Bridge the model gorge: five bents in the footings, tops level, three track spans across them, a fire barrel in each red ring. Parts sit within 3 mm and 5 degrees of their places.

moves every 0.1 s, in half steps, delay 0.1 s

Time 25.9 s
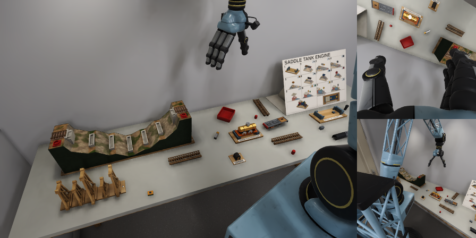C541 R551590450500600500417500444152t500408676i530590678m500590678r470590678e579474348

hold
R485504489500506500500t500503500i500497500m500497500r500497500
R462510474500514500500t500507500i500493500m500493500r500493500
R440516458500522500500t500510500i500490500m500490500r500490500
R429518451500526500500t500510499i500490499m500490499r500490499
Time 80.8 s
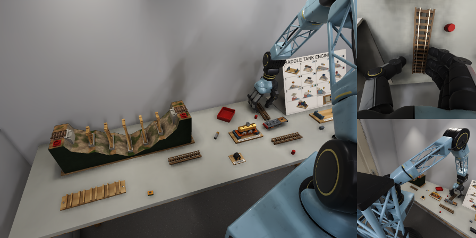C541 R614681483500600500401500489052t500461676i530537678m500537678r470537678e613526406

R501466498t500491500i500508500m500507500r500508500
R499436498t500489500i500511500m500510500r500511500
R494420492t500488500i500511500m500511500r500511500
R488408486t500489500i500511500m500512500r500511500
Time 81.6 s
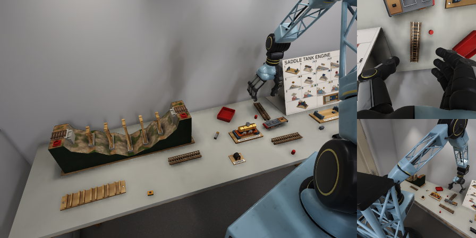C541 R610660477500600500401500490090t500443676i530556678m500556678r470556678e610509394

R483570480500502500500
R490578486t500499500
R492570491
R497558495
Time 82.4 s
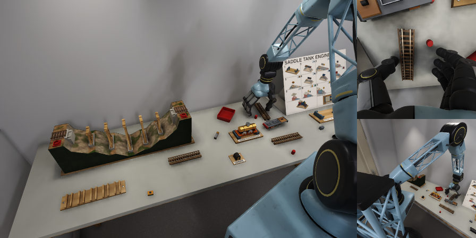C541 R607681474500600500400500491091t500442676i530556678m500556678r470556678e609520403

hold
hold
Rt500501500i500498500m500498500r500498500
Rt500504500i500495500m500495500r500495500
hold
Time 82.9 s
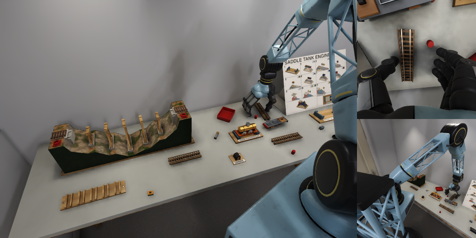C541 R607682474500600500400500491090t500442676i530556678m500555678r470556678e609521403

Rt500505500i500495500m500495500r500495500
Ri500495500m500495500r500495500
Rt500505500i500495500m500495500r500495500
Ri500495500m500495500r500495500
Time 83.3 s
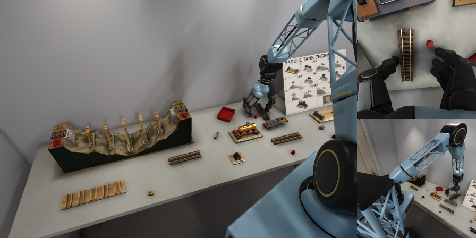C541 R607682474500600500400500491082t500445676i530551678m500550678r470552678e609521403

Rt500505500i500495500m500495500r500495500
Rt500505500i500495500m500495500r500495500
Rt500505500i500495500m500495500r500495500
Rt500505500i500495500m500495500r500495500
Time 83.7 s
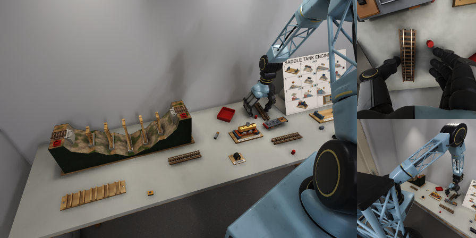C541 R607682474500600500400500491074t500448676i530547678m500545678r470547678e609521403

Rt500505500i500495500m500495500r500495500
Rt500505500i500495500m500495500r500495500
Rt500505500i500495500m500495500r500495500
Rt500505500i500495500m500495500r500495500
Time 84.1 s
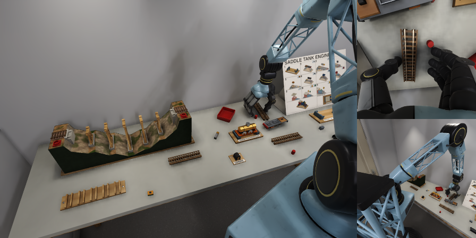C541 R607681474500600500400500491066t500451676i530542678m500541678r470542678e609520403

Rt500505500i500495500m500495500r500495500
Rt500505500i500495500m500495500r500495500
Rt500505500i500495500m500495500r500495500
Rt500505500i500495500m500495500r500495500
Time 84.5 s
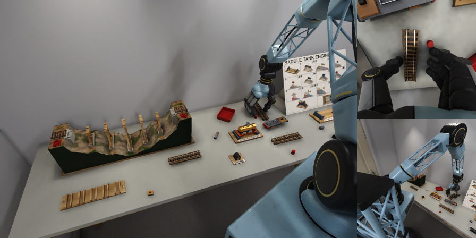C541 R607681474500600500400500491058t500454676i530537678m500536678r470538678e609520403

Rt500505500i500495500m500495500r500496500
Rt500505500i500495500m500496500r500496500
Rt500505499i500495500m500496500r500496500
Rt500505499i500495500m500496500r500496500
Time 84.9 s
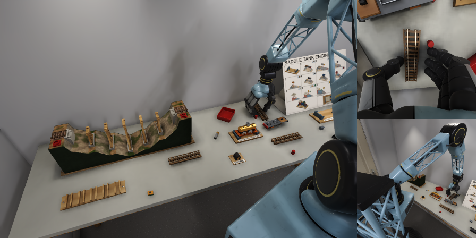C541 R607681474501600500400501491050t500457676i530532678m500531678r470533678e608520403

Rt500505499i500495500m500496500r500496500
Rt500505500m500496500r500496500
Ri500496500m500496500r500496500
Rt500504500i500496500m500496500r500496500
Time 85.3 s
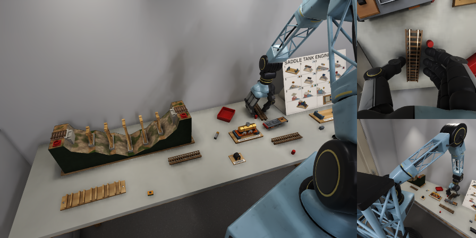C541 R607681474500600500400500491041t500461676i530528678m500526678r470529678e609520403

Rt500504500i500496500m500496500r500496500
Rt500505500i500496500m500496500r500496500
Ri500496500m500496500r500496500
Rt500505500i500496500m500496500r500496500
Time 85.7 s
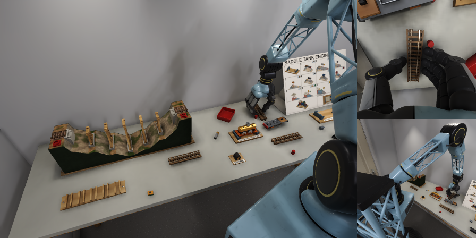C541 R607681474501600500400501491035t500464676i530523678m500522678r470525678e608520403

Ri500496500m500496500r500496500
Rt500499500i500496500m500501500r500496500
Rt500499500i500495500r500496500
Ri500501500r500496500
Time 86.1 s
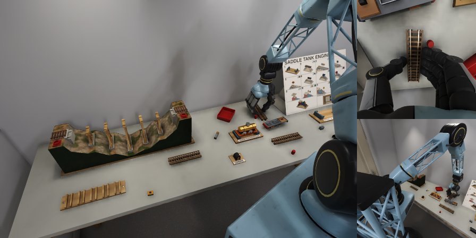C541 R607681474501600500400501491035t500463676i530520678m500521678r470521678e608520403

Rt500503500i500500499m500499500r500501500
Rt500506499i500499500m500497500r500501500
Rt500509498i500496499m500495499r500499499
Rr500497499
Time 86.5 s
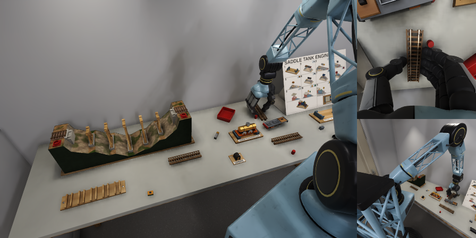C541 R607681474501600500400501491033t500465676i530520678m500521678r470521678e608520403

hold
Ri500496499
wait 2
R500486500
R500464500
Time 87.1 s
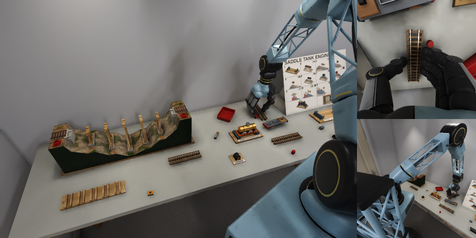C541 R607681474500600500400500491032t500465675i530520678m500521678r470521678e609520403

R498436499
R495416496500502500500
R481400492500506500500
R464394489500510500500
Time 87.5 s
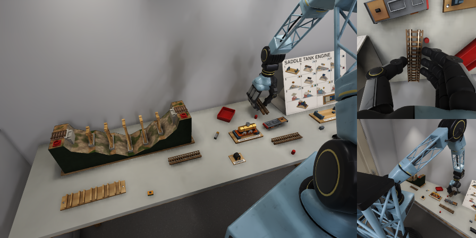C541 R606666473500600500400500493032t500465675i530520678m500520678r470521678e607510395

R441402480498516499500
R422416474498522501500
R407434469498526501500
R400444465498530499500
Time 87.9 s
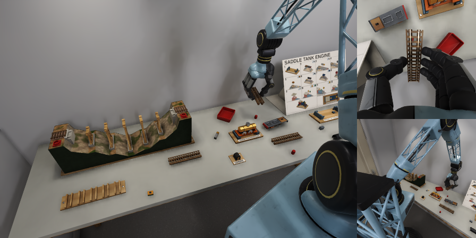C541 R591648468500600500400500507032t500465675i530520678m500520678r470521678e598498385

R393456461498532499500
R390462462500532500500
R390470462500532500500
R390472462498532499500
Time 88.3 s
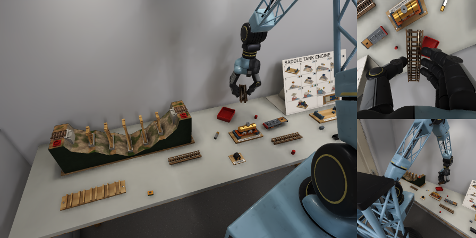C541 R570640461500600501404500529032t500465675i530520678m500521678r470521678e584490378

R388478462498532501500
R388478462499532502500
R388482462500532500500
R386482461498532499500
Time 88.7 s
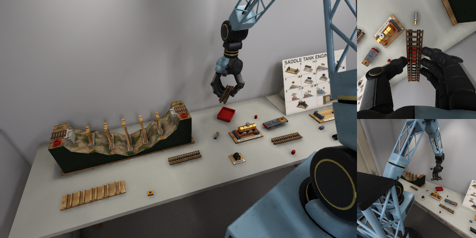C541 R547635453500600500413500550032t500465675i530520678m500520678r470521678e571487372

R386486461498532499500
R386488461500532500500
R387490459500534500500
R385490460499534502500
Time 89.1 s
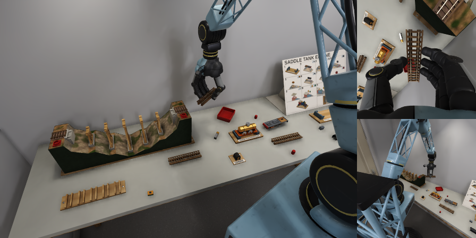C541 R524633445500600500427500569032t500465675i530520678m500520678r470521678e559486367

R386492463499532502500
R388494462500532500500
R387496459500532500500
R385498460500534500500
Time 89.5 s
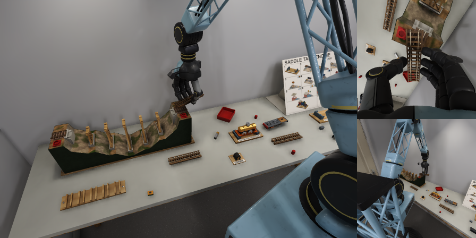C541 R501631438500600500445500584032t500465675i530520678m500520678r470521678e547487363

R383500460500534500500
R381502459500536500500
R388506462500532500500
R406508467499528502500
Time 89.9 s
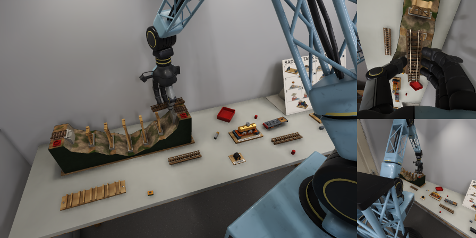C541 R477632430500600500467500594032t500465675i530520678m500520678r470521678e533490359

R445512481499516502500
R481512494
R500508500
hold
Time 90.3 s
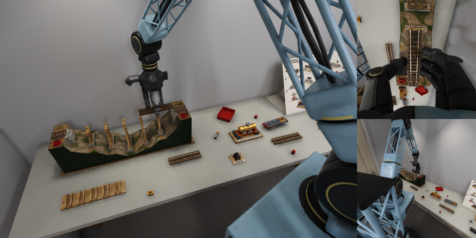C541 R470634427500600500474500596032t500465675i530520678m500520678r470521678e529493359

hold
hold
hold
hold
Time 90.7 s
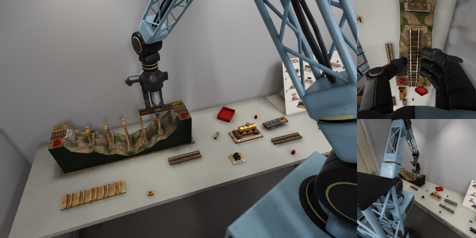C541 R470634427500600500473500596032t500465675i530520678m500520678r470521678e529492359

R503510503500502500500
R505522506500504500500
R503530505
R499530502
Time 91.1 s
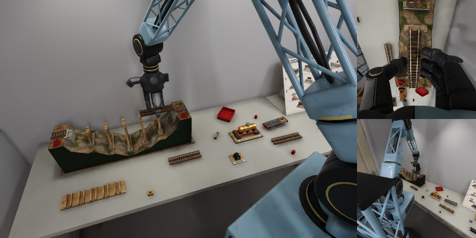C541 R470638428500600500475500597032t500465675i530520678m500520678r470521678e528494360

R502526499
R504518501
R504508501
hold
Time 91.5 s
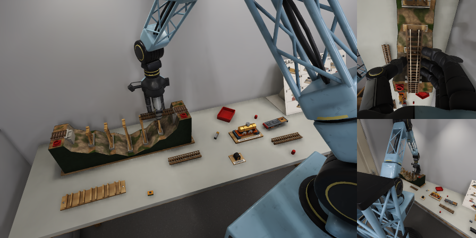C541 R470641428500600500475500597032t500465675i530520678m500520678r470521678e527496362

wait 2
Rt500503499i500498499m500498499r500498499
Rt500501500i500499500m500499500r500499500
Rt500499500i500501500m500501500r500501500
hold
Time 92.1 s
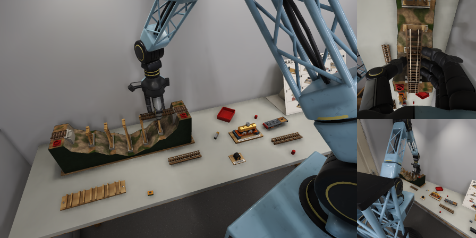C541 R470641428499600500475500597033t500464675i530520678m500521678r470521678e527495361

Rt500499500i500502500m500502500r500502500
Rt500499500i500502500m500502500r500502500
Rt500495500i500505500m500506500r500505500
Rt500491500i500511500m500512500r500512500
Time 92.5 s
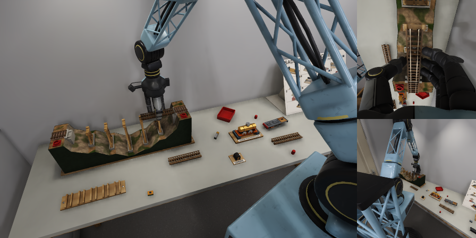C541 R471641428500600500475500597037t500463675i530522678m500523678r470523678e527496362

Rt500491500i500514500m500513500r500512500
Rt500496500
R500500500t500500501
Rt500502500i500502500r500502500
